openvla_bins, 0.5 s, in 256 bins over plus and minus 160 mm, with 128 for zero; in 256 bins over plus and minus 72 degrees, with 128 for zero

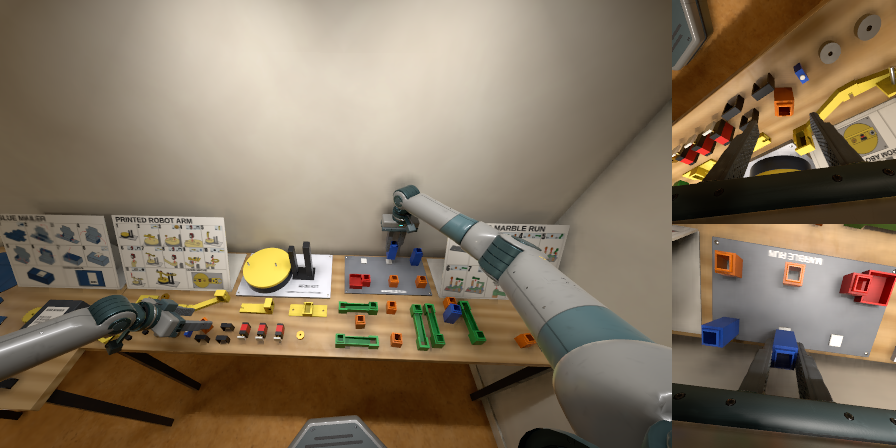R 234 98 924, 0 72 69, -100 -2 2, 31. L -452 310 736, 20 40 89, -87 -34 35, 77. Base. Camera 814, 0 -72 -69

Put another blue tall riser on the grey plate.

128 146 145 128 128 128 42 128 128 128 128 128 128 154 128 128 128
